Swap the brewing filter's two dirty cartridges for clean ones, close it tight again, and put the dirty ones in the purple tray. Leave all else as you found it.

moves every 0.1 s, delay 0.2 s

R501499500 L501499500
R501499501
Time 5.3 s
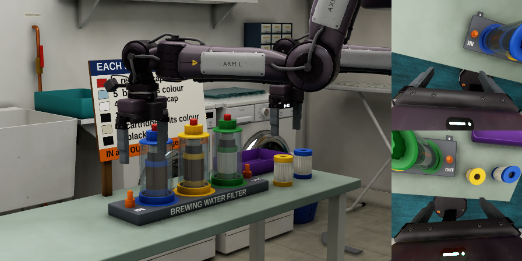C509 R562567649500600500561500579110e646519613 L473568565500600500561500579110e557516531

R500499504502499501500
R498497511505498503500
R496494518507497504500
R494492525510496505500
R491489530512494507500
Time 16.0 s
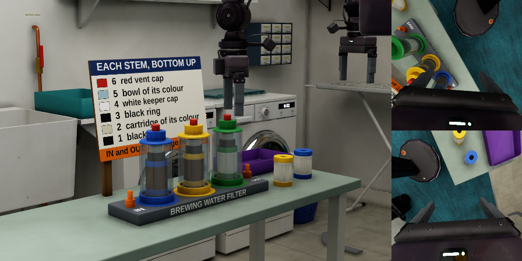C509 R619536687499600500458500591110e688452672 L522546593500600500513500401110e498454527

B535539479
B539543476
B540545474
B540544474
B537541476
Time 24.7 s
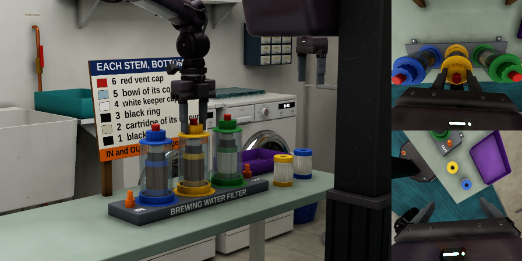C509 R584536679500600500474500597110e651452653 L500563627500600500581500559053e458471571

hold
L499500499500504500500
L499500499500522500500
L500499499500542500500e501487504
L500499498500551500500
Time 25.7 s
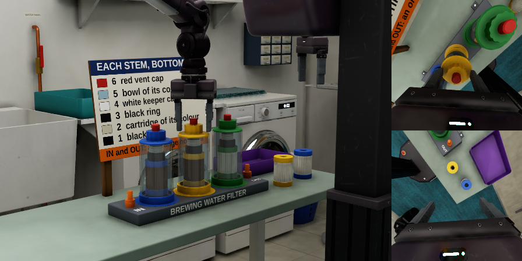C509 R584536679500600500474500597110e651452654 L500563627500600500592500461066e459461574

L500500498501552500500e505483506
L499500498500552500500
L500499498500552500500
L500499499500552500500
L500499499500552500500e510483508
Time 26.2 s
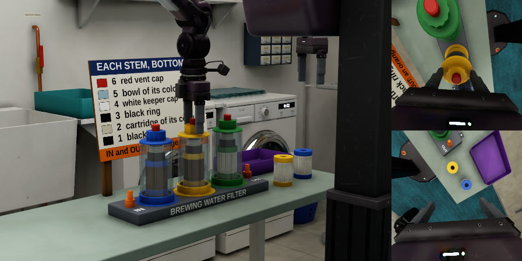C509 R584536679500600500474500597110e651453654 L500563627500600500518500402066e462453577

L500499499500552500500
L500499498500552500500
L500499498500552500500e512484507
L500499499501552500500
L500499499501552500500e506493503
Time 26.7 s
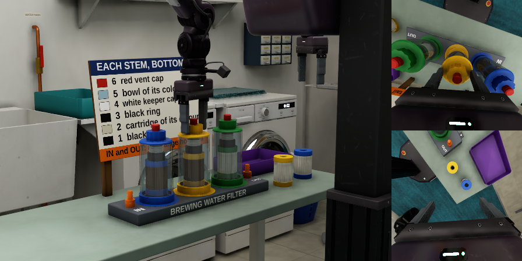C509 R584536679500600500474500597110e651452654 L500563627500600499427499432066e467444581

L500499498500551500500e499503500
L500499498500551499500
L499500498500552500500e503499502
L500500499500552500500e500503501
L501499499500552500500e498505500
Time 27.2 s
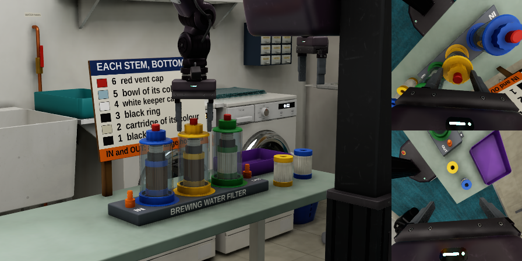C509 R584536679500600500474500597110e651453654 L500563627500600500403500524066e469441582

L500499499500552500500e501500501
L499500498500552500500e501501501
L500499499500548500500e501500501
L500499498500530500500
hold
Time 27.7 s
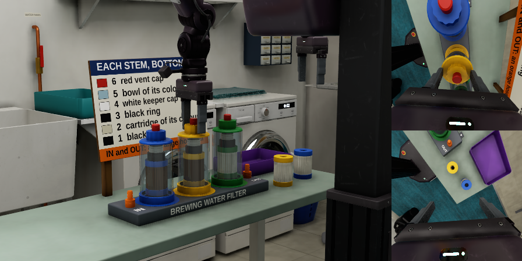C509 R584536679500600500474500597110e651452654 L500563627500600500467500594066e469442582

hold
hold
L500500499500500500460
L500500499500500500460
L500499499500500500460
hold
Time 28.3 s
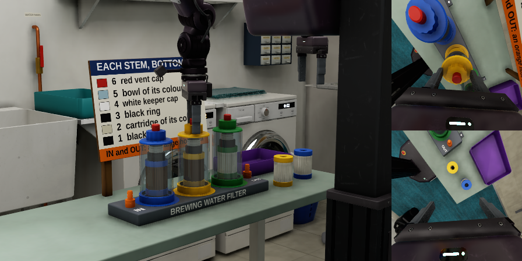C509 R584536679500600500474500597110e651452654 L500563627500600500484500599066e469441582

L500499498501500500460
L500499498501500500490
L501499498501488500490
L501499498501468500490
L501499498501454500500
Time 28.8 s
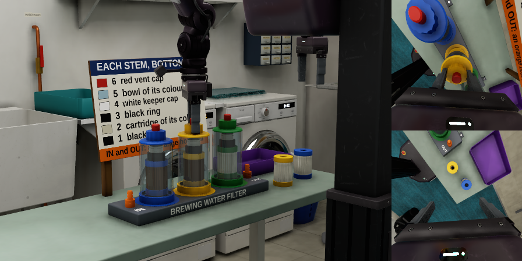C509 R584536679500600500474500597110e651452654 L500563627500600500477500597046e469442582

L500499498501449500500
L500499498501449500500
L500499498501449500500
L501499498501449500500
L501499498501449500500
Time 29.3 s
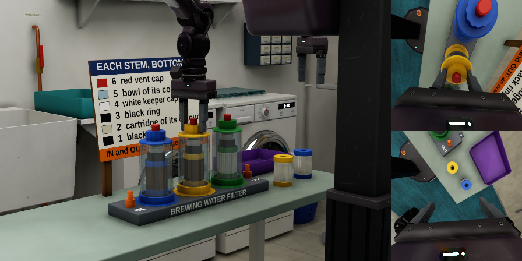C509 R584536679500600500474500597110e651452654 L500563627500600499408500539046e463451578

L501499498500449500500
L501499498500449501500
L501499498500449501500e498512497
L501499498500449501500
L501499498500449501500
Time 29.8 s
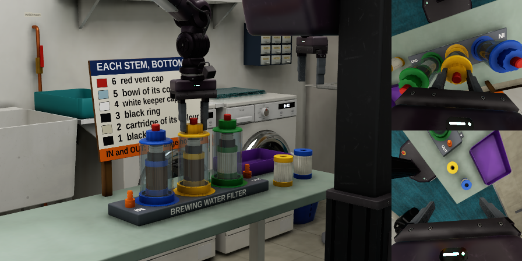C509 R584536679500600500474500597110e651452653 L500563627500600500416500445046e459460575

L501499498500449501500
L501499498500449500500
L501499498500450500500e502504502
L501499498500450500500e502499503
L501499498500449500500e502502502
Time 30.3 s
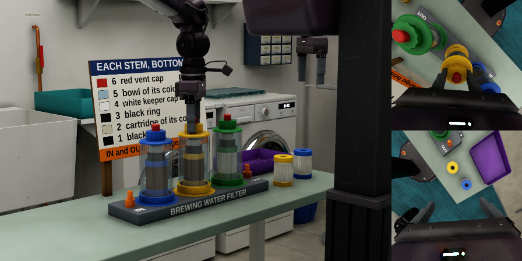C509 R584536679500600500474500597110e651452653 L500563627500600500499500400046e458466572

L501499498499449500500e502502502
L501499498499449500500e502501502
L501499498500449500500e502498503
L501499499500449500500e502497503
L501499499500449500500e502501502
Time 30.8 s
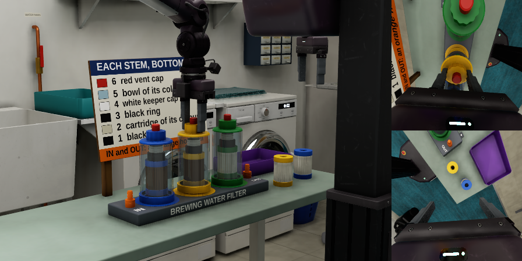C509 R584536679500600500474500597110e651452654 L500562627500600500582500443046e458466572

L501499499500449499500e501505500
L501499499500449499500e501501501
L501499499500449499500
L501499499500460499500e500506499
L501499499500481499500
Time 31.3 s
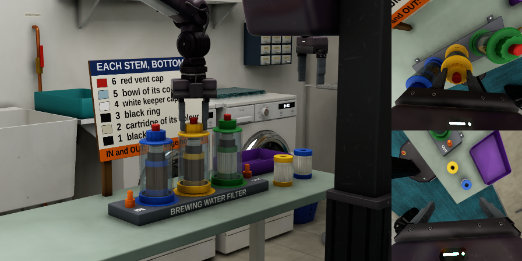C509 R584536679500600500474500597110e651452654 L500562627500600500593500536046e458467572

hold
hold
L501499499500500499520
hold
hold
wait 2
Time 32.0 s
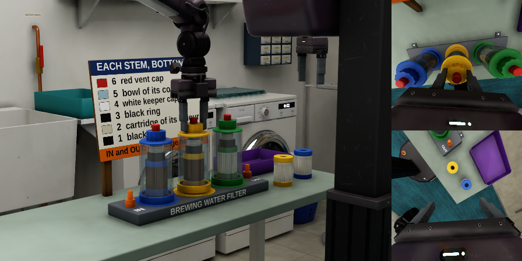C509 R584536679500600500474500597110e651453654 L500562627500600500586500551047e458468572

hold
L499500498500504500500
L499500498500522500500
L500499498500541500500
L500499498500550500500e502486504
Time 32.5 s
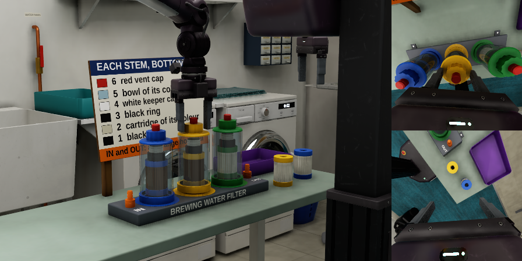C509 R584536679500600500474500597110e651453654 L500562627500600500592500538066e458467572

L500499498501551500500
L500499498500551500500
L499500498500551500500e505484507
L500499499500551500500
L500499499500551500500
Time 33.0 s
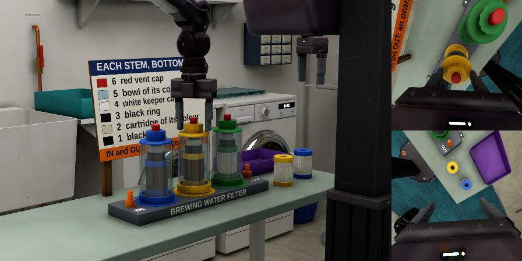C509 R584536679500600500474500597110e651452654 L500562627500600500584500445066e459459575

L500499498500551500500e506486506
L500499498501551500500
L500499499501551500500e510483508
L500499499500552500500
L500499498500551500500
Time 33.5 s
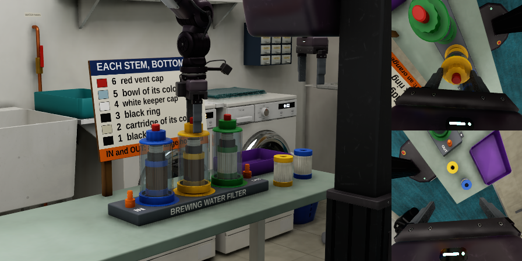C509 R584536679500600500474500597110e651453654 L500562627500600500501500400066e463450578

L500499498500551500500
L500499498500551500500e512484507
L500500498500551500500
L500499499501551500500e507493504
L500499499501551499500e502498501
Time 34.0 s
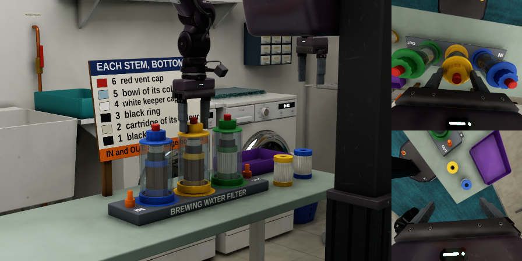C509 R584536679500600500474500597110e651453654 L500562627499600499417499444066e469442581

L499500499500551500500e501500501
L499500499500551500500e502502502
L500499499500551500500e501501501
L501499498500551500500e501500501
L501499498500551500500e499502500
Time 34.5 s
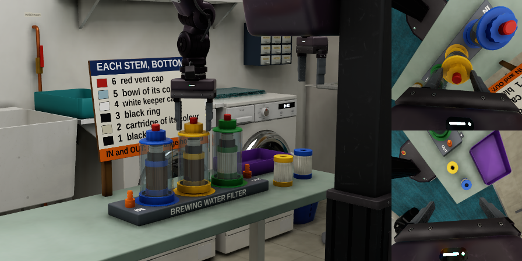C509 R584536679500600500474500597110e651453654 L500562627500600500407500537066e469441582

L500499498500552500500e499503500
L500499499500552500500e501501501
L500499499500547500500e501501501
L500500499500529500500
L500500498500510500500
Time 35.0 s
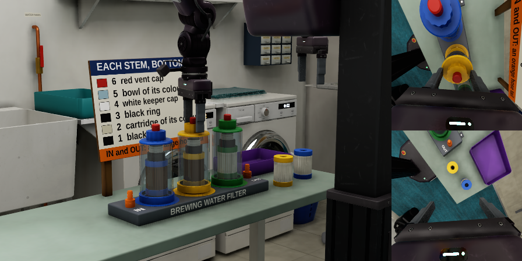C509 R584536679500600500474500597110e651453654 L500562627500600500477500597066e469441582

hold
hold
L500499499500500500460
L500499499500500500460
L500499499501500500460
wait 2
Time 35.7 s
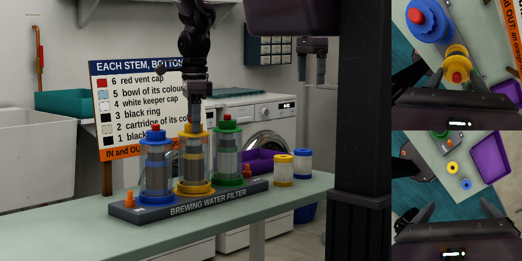C509 R584536679500600500474500597110e651453654 L500562627500600500486500599066e469441582

L499500498500500500460
L499500498500500500490
L499500498500500500490
L500500498500496500490
L500500498500478500500
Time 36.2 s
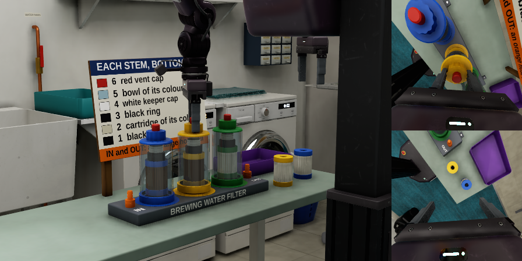C509 R585536679500600500474500597110e651453654 L500562627500600500487500599047e469441581

L500499498500459499500
L500499498500450499500
L500499498500449499500
L500499498500449499500
L500499497500449499500
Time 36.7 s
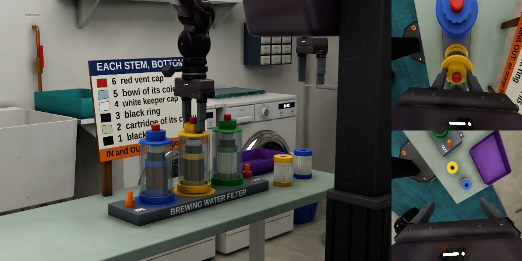C509 R584536679500600500474500597110e651453654 L500562627499600500425499566047e464448579

L500499497500449499500
L500499497500449499500
Re500504502 L501499497500449500500e496514496
L501499497500449500500
L501499497500449500500
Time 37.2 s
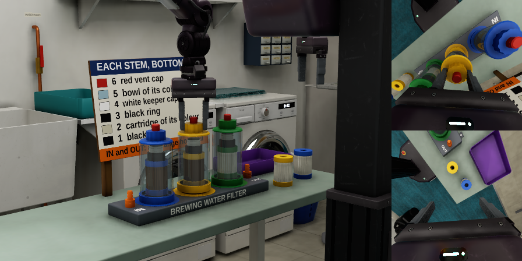C509 R584536679500600500474500597110e651452653 L500562627499600500404499474047e460457576

L501499497500449500500
L501499497500449500500
L502499498500449500500e499513497
L502499498500449500500e501509500
L502499498500449500500e502502502
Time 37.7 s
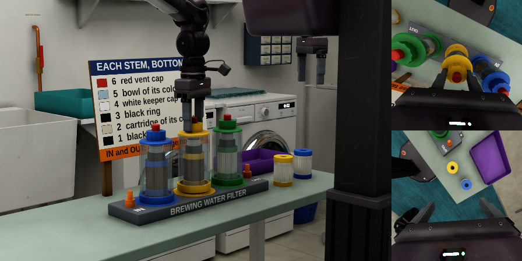C509 R584536679500600500474500597110e651453653 L499562627500600499468499405047e458465573

L502499498500449500500e501500501
L502499498500449500500e501500501
L502499499500449500500e502503502
L502499499500449500500e502498503
L502499499500449500500
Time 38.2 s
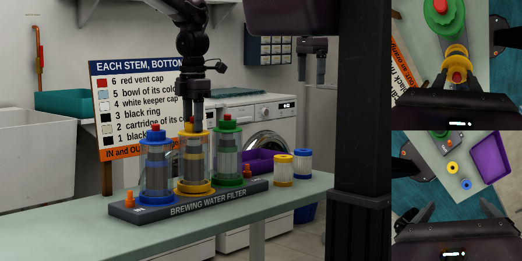C509 R584536679500600500474500597110e651453653 L500562627500600500561500421047e458466572

L501499499500449500500e501499501
L501499499500449500500e501499501
L501499500500449500500e501500501
L501499500500449500500e501501501
L501499500500453500500
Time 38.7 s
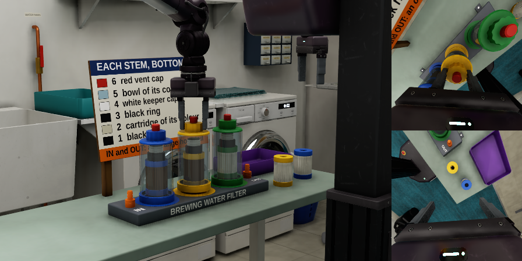C509 R584536679500600500474500597110e651453654 L500562627500600500600500507047e458466572

L500499500500470500500
hold
hold
hold
L500499499500500500519
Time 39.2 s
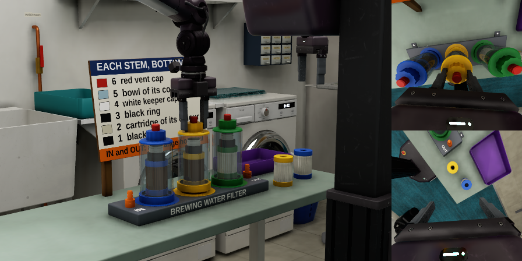C509 R584536679500600500474500597110e651453654 L500562627500600500586500551047e458468572

hold
hold
hold
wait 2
L500500498500512500500
L500500498500533500500e503489506
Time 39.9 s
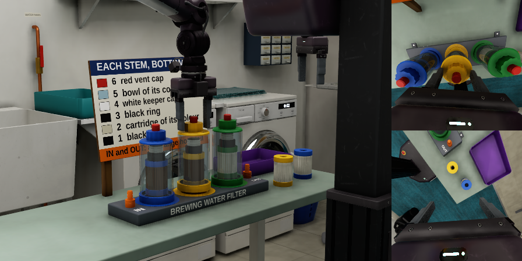C509 R584536679500600500474500597110e651453654 L500561627500600500586500551066e458468572

L500499499500547500500
L500499499500550500500
L500499498500551500500
L500499498501551500500e504484506
L500499498501551500500
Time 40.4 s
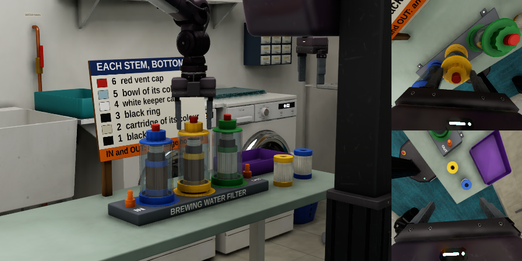C509 R584536679500600500474500597110e651453654 L500562627500600500598500482066e459462574

L500499498500551500500
L500500499500551500500e508484508
L500500499500551500500
L500499498500551500500
L500499498500550500500
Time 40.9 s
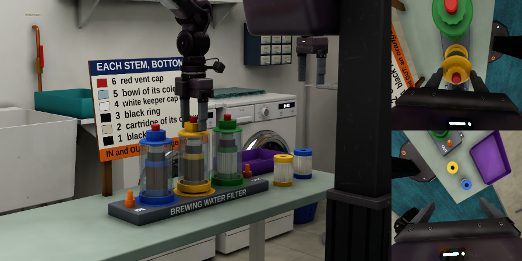C509 R584536679500600500474500597110e651453654 L500562627500600500539500408066e462452577

L500499499501551500500
L500499499501551500500e511483507
L500499498500551500500
L500499498500551500500
L500499499500551500500
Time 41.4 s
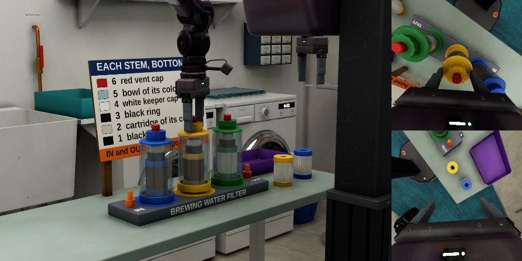C509 R584536679500600500474500597110e651453654 L500562627500600500446500416066e466444580

L499499498500550500500e507494504
L499500498500550500500e499502500
L500500499501551500500e499502500
L500499499501551500500e501501501
L500499498500551500500e501501501
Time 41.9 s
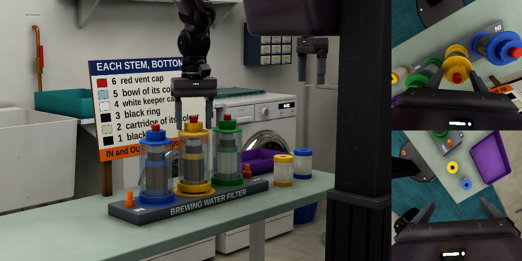C509 R584536679500600500474500597110e651453654 L500562627500600500400500498066e469441581

L500499498500551500500e501501501
L500499499500551500500e503499502
L500500499500551500500e500503501
L500499499500551500500e502502502
L500499498500539500500e501501501
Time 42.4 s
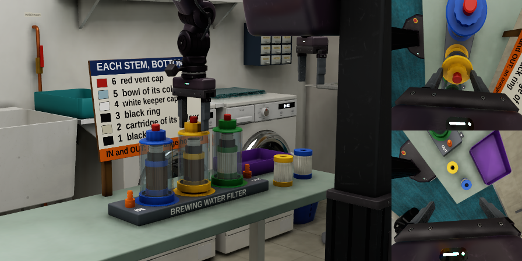C509 R584536679500600500474500597110e651453654 L500562627500600500442500582066e469440581

L500499498500519500500
hold
hold
L500500499500499500460
L500500499500500500460
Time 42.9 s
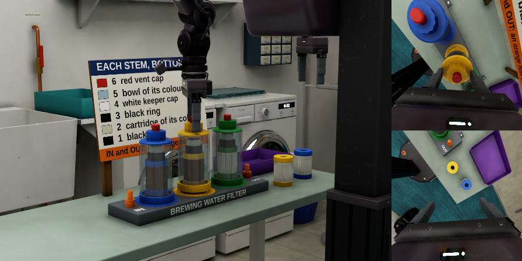C509 R584536679500600500474500597110e651453654 L500561627500600500485500599066e469440581

L500499498500500500460
L500499498
L500499498500500500460
L500500498500500500460
L500500498500496500490
L500499498500478500490
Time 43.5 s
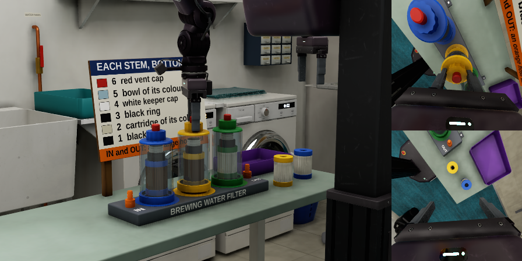C509 R584536679500600500474500597110e651453654 L500562627500600500485500599047e469440581

L500499498500459500490
L500499498500451500500
L500499498500449500500
L500499498500449500500
L500499498501449500500
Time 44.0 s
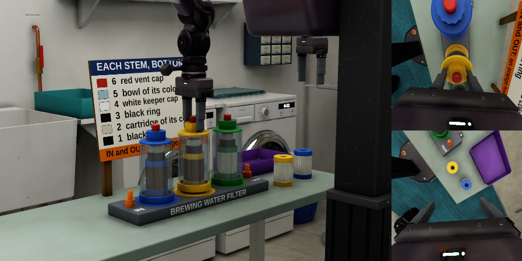C509 R584536679500600500474500597110e651453654 L500561627500600500430500572047e464447579

L500499498501449500500
L500499498500449500500
L501499498500449500500
L501499498500449500500e497514497
L501499498500450500500
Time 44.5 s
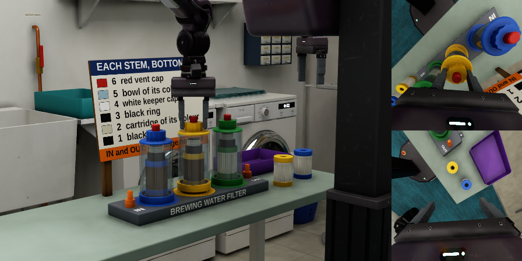C509 R584536679500600500474500597110e651453653 L500561627500600500402500482047e460457575

L501499498500449500500
L501499498500449500500
L501498498500449500500
L501498498500449500500e501507500
L501498498500449500500e502500502
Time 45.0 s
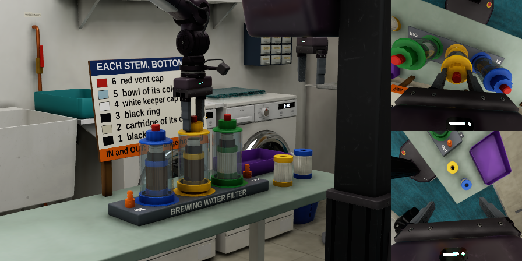C509 R584536679500600500474500597110e651453653 L500561627500600500460500408047e458465573

L501498498500449500500e501500501
L501498498500449500500e502498503
L501498499500449500500e503499504
L501498499500449500500e503499504
L501498499500449500500
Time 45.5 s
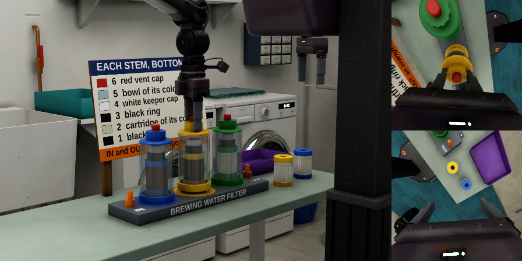C509 R584536679500600500474500597110e651453653 L500561627500600500554500416047e458465572

L501498499500450500500e501500501
L501498499500449500500e502497503
L501498499500449500500e502496503
L501498499500449500500
L501498499500453500500e501507500
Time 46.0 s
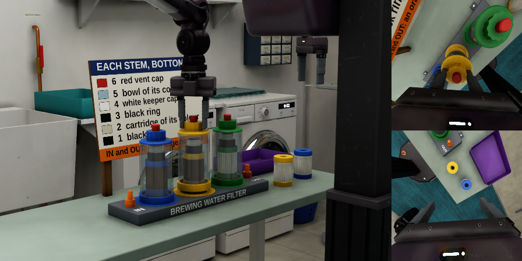C509 R584536679500600500474500597110e651453653 L500561627500600500600500498047e458464573

L500498499500470500500
hold
hold
L500499498500500499500
hold
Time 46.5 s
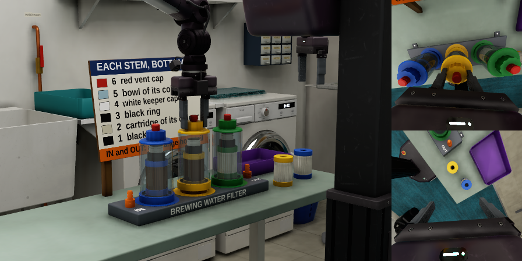C509 R585536679500600500474500597110e651453654 L500561627500600500586500550047e458466572

hold
hold
R500500497
R497502495500501501500
R493504492499501501500
R490506489498502501500
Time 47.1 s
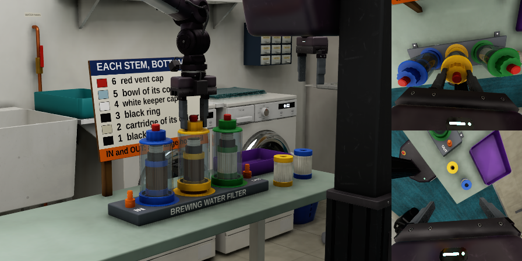C509 R584537679500600500474500597110e651453654 L500561627500600500586500551047e458467572

R486508486497502502500
R483509483497502503500
R480510480498502503500e491517509
R477509478498501502500e487516512
R474507477498500502500e482514514
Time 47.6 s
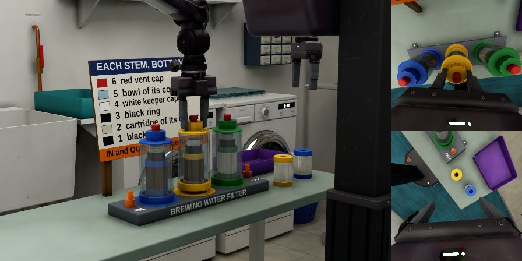C509 R577541672496600495478504597110e648460657 L500561627500600500586500551047e458466572

R475506477498500501500e481512514
R477506478e480510514
R479504479500499500500e478506514
R481502481501498499500e476502515
R485501484502498498500e476500514
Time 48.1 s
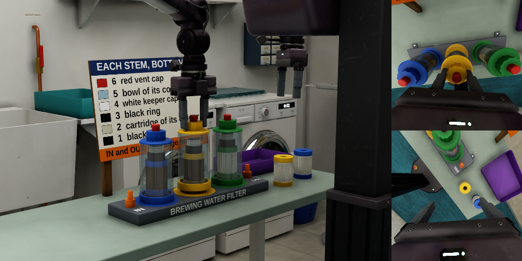C509 R563546661494600492478506597110e638466664 L500561627500600500586500551047e458467572

R489501487503498498500e478497512
R492500490503498498500e482495510
R495499493503498498500e483495508
R497499495503499498500e485493507
R498499497503499498500e488494506
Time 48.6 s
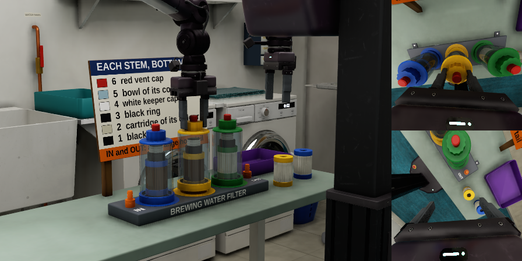C509 R556546654498600497475503597110e627464670 L500561627500600500586500551047e458466572

hold
hold
hold
hold
R500499498
R500499497
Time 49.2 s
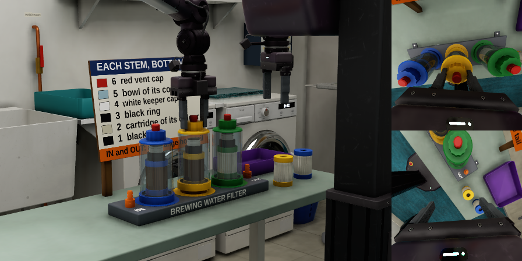C509 R556546654500600500473500596110e624462671 L500561627500600500586500551047e458467572

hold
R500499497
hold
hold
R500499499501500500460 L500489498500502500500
